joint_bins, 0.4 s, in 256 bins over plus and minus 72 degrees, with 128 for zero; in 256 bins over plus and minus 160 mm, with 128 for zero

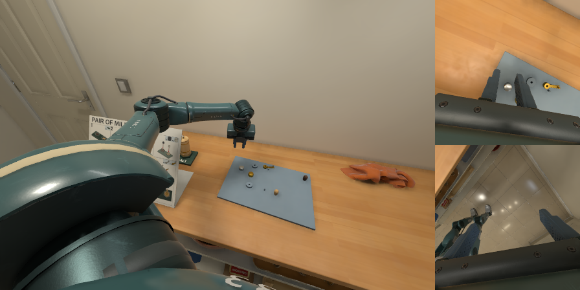R joints 135 4 110 77 41 83 110, 390 -546 1254, 0 0 -100, 0 -100 0, 110. L joints 79 57 -87 80 -110 75 66, 560 421 1000, 23 19 -95, 65 -76 1, 28. Torso joints 498. Base. Head 47 37. Camera 89 64 1440, 55 58 -60, 73 -68 0

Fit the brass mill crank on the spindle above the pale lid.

128 128 128 128 128 128 128 255 128 100 124 108 122 127 142 64 128 128 128 128 128 128
